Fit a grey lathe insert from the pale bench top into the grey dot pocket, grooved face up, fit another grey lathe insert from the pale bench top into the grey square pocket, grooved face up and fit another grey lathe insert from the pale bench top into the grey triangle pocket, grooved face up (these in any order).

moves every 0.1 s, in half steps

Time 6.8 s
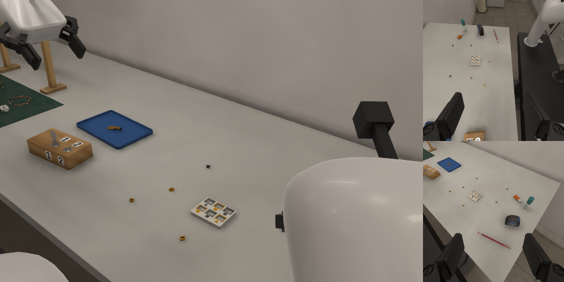C530 R539572332498559581600500502089e441541243 L432561429562561452441497420089e329525374

L500500500500500500490
L507506503
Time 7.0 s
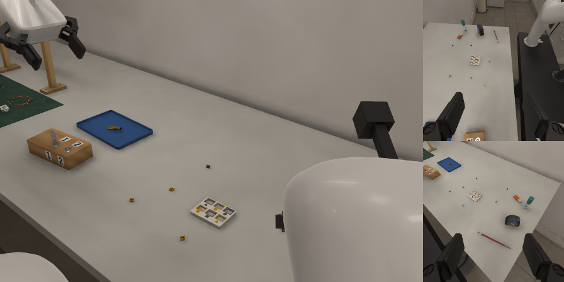C530 R539572332498559581600500502089e441541243 L432561429562561452441497419083e329525374

L517518508500498500482
L533536515500494502500
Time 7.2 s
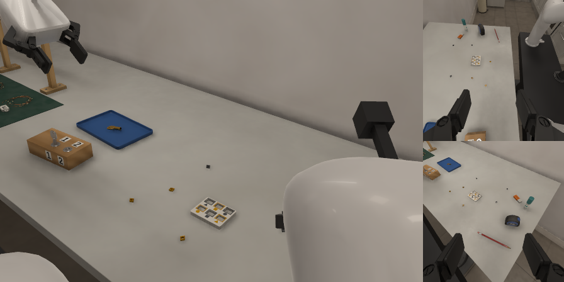C530 R539572332498559581600501502089e441541243 L435563430563561452441497419069e330525375

L546552524502490502488
L559564530502488502500
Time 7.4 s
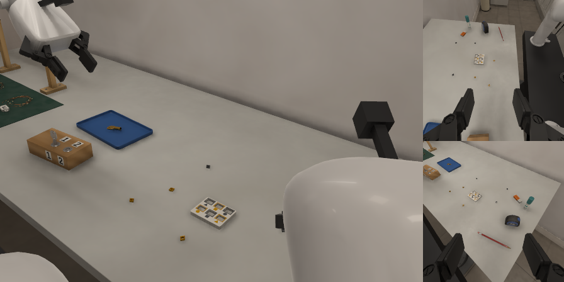C530 R539572332498559581600501502089e441541243 L439569432564562455444497417059e332523377

L568576535502488502488
L574582540502486502500
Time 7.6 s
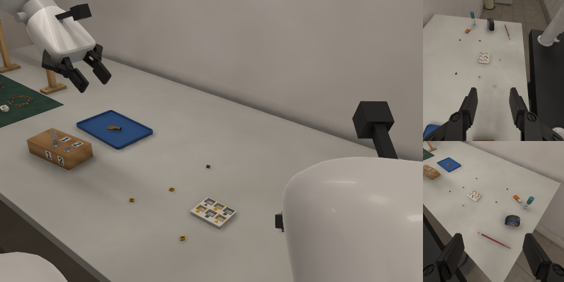C530 R539572332498559581600500502089e441541243 L446576436565563457447497415050e337520380

L575584542502486502488
L575582542504484499500
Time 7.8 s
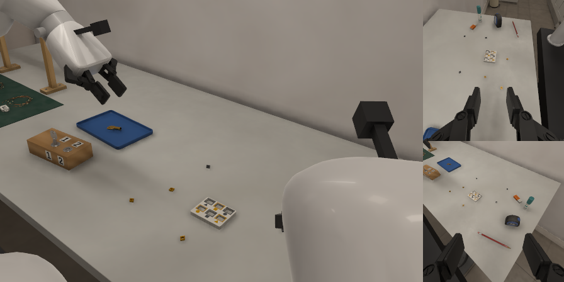C530 R539572332498559581600500502089e441541243 L453584440566564460451496413039e344517385

L577584541504484499488
L575584542504484501500
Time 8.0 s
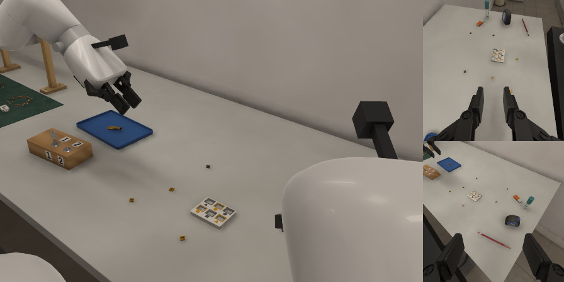C530 R539572332498559581600500502089e441541243 L461592443568564464455497411030e352514390

L575584542504484501500
L574582540504484501500
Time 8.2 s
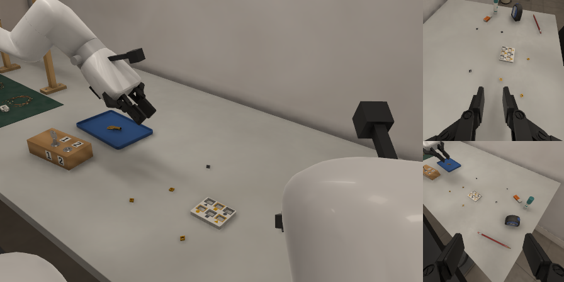C530 R539572332498559581600500502089e441541243 L468600447569565468459498409030e362513394

L574582538502484502500
L578582537504484501500
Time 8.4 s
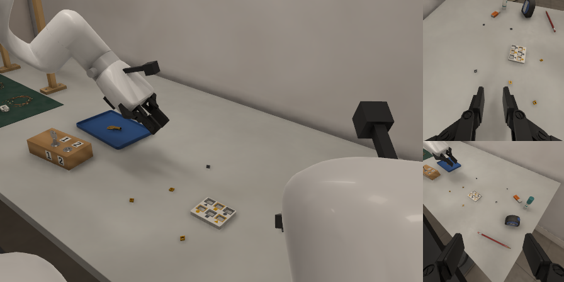C530 R538572332498559581600500502089e441541243 L475608451570566472464498407030e373513397

L580584535504486501500
L573578528504486499500
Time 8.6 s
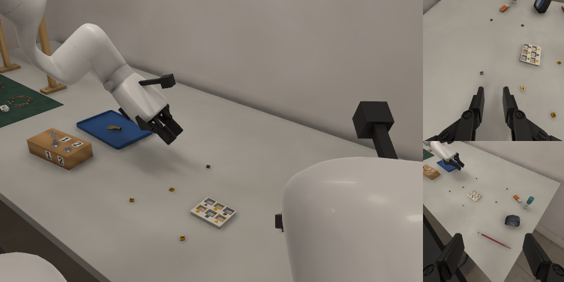C530 R539572332498559581600500502089e441541243 L483616454570567475467499405030e385515400

L562566525502486500500
L549552517502490500500
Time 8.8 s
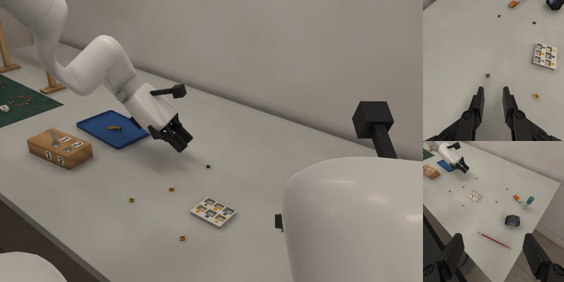C530 R538572332498559581600500502089e441541243 L488622456571567478472499404030e394518401

L538536513502492500500
L522522509
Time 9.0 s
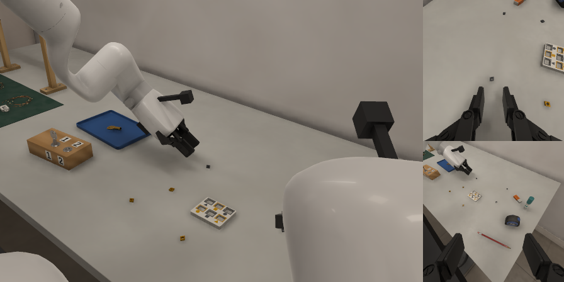C530 R539572332498559581600500502089e441541243 L492625458571567480473499404030e399521403

hold
hold
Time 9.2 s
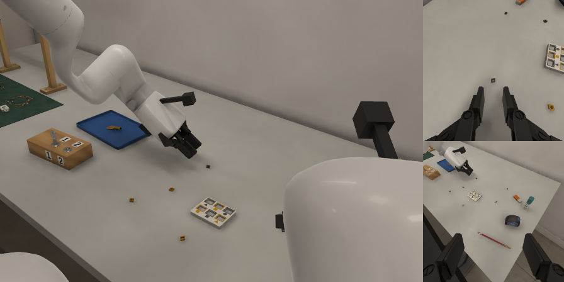C530 R539572332498559581600501502089e441541243 L493626458572567480474500403030e401521403

hold
hold
L512506496500500500489
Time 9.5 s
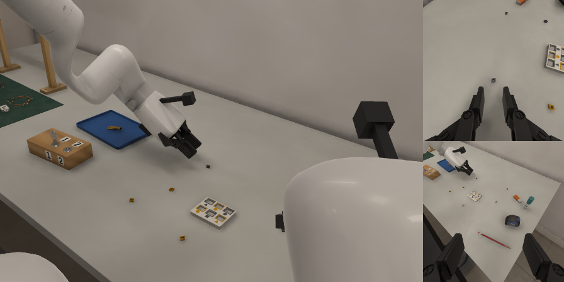C530 R539572332498559581600501502089e441541243 L492626458572567481474500403030e401521403

L523512493
L540520486500502500500
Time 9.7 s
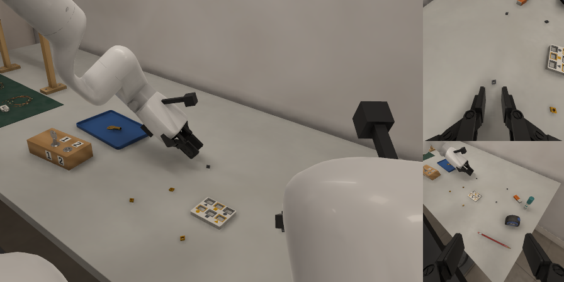C530 R539572332498559581600501502089e441541243 L495627457572567480474500403019e402522403

L547522487
L543524490502502500500
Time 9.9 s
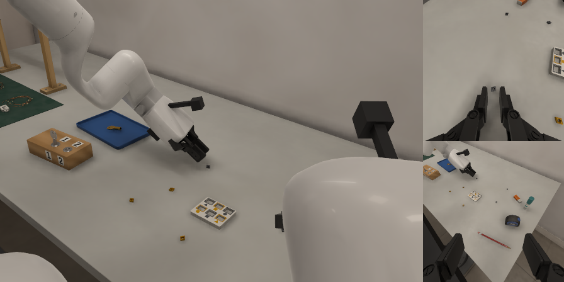C530 R539572332498559581600500502089e441541243 L499629456572567480473500404019e406524403

L529526492
L516522496
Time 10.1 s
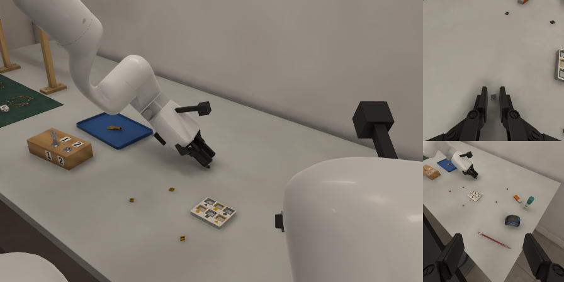C530 R538572332498559581600500502089e441541243 L502632455571567480473500404019e408526404

L508516497
hold
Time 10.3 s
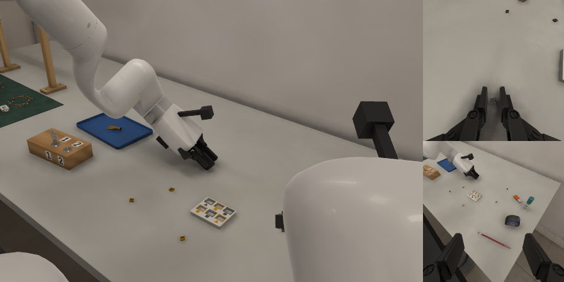C530 R539572332498559581600500502089e441541243 L503633455571567480473500404019e410527404

hold
hold
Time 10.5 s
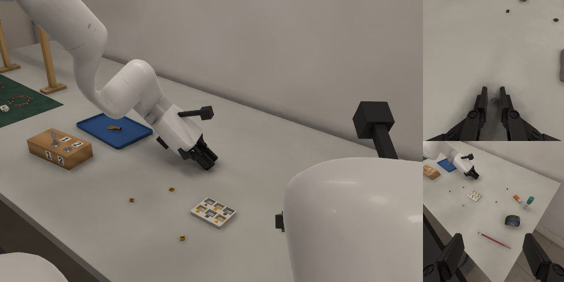C530 R539572332498559581600501502089e441541243 L503633455572567480473500404019e410527404

L498500500500500500490
hold
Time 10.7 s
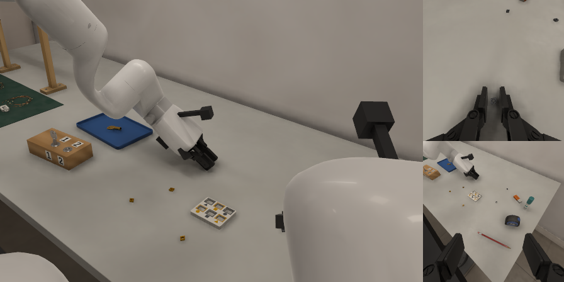C530 R539572332498559581600501502089e441541243 L503633455572567480473500404016e410527404

hold
hold
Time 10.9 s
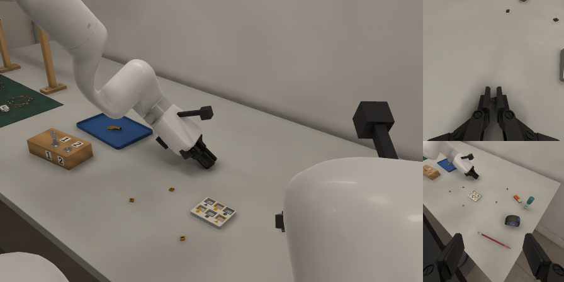C530 R539572332498559581600501502089e441541243 L503633455572567480473500404009e410527404

L500500500500500500497
hold
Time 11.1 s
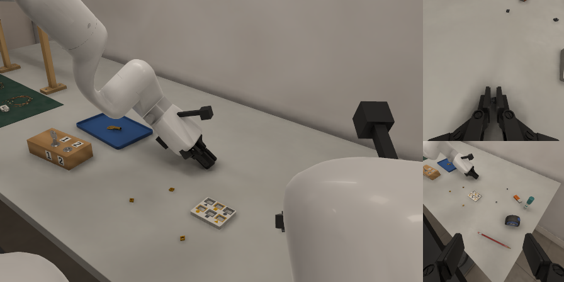C530 R539572332498559581600501502089e441541243 L503633455572567480473500404008e410527404

L500500500500500500497
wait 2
L501490496500504500500
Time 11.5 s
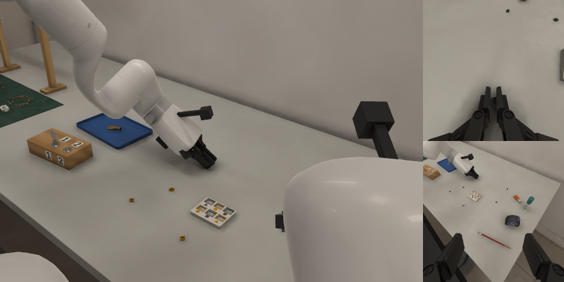C530 R539572332498559581600501502089e441541243 L503633455571567480473500404008e410527404

L501478490500506500500
L502462471500512500500
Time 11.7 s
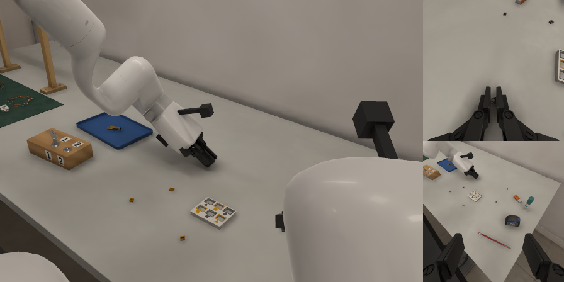C530 R539572332498559581600501502089e441541243 L503631454571567478470501404008e409526404

L501460449500518500500
L503462421500524500500
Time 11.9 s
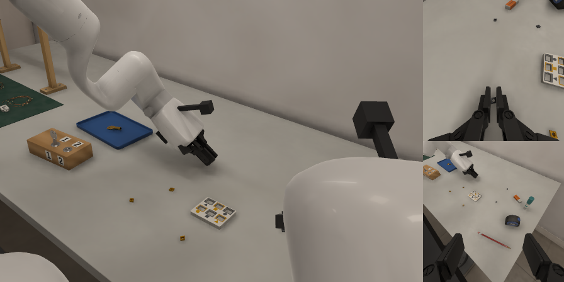C530 R539572332498559581600501502089e441541243 L503627448570567473464501407008e406524402

L502472403500526500500
L502490391498528502500
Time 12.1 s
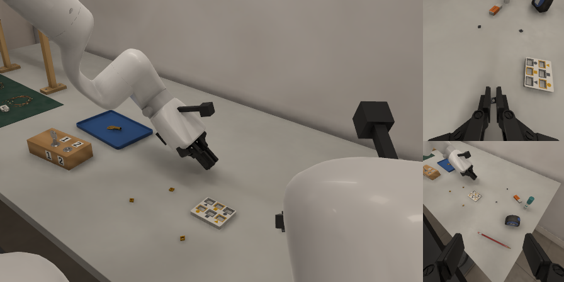C530 R539572332498559581600501502089e441541243 L503624438567567468456501410008e403522400

L504502388498530500500
L502516405500526500500
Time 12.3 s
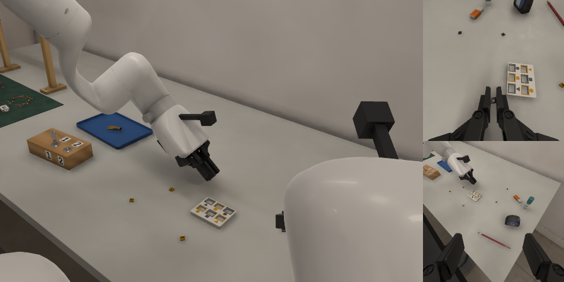C530 R539572332498559581600501502089e441541243 L504625427563567461447500415008e402521398

L501520425500522500500
L501522451500514500500
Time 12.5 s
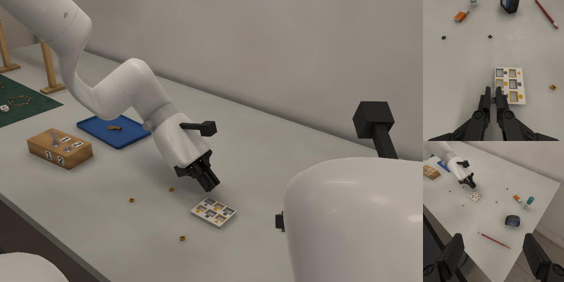C530 R539572332498559581600501502089e441541243 L504627421560567457442500419008e402521397

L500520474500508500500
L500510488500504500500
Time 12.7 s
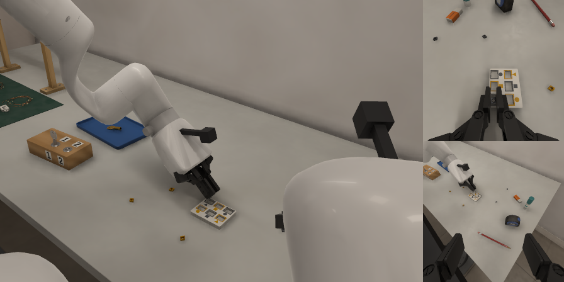C530 R539572332498559581600501502089e441541243 L504629418559567456440500420008e403521397

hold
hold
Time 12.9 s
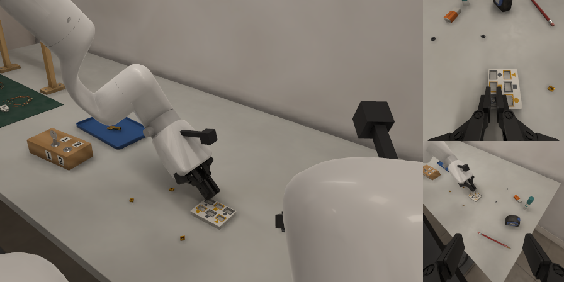C530 R539572332498559581600501502089e441541243 L504629418559567455439500420008e403522397

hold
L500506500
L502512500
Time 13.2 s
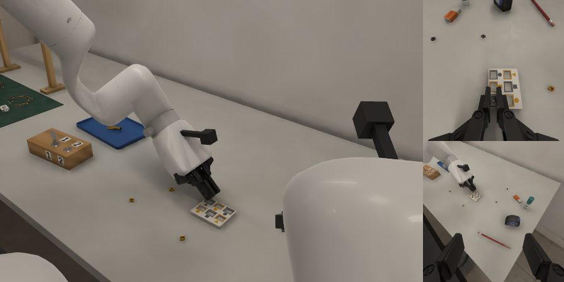C530 R539572332498559581600501502089e441541243 L504629418559567455439500420006e403522397

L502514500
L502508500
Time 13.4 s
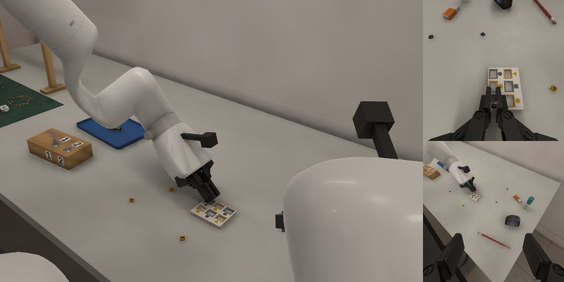C530 R539572332498559581600501502089e441541243 L504631418559567455439500420003e404522397

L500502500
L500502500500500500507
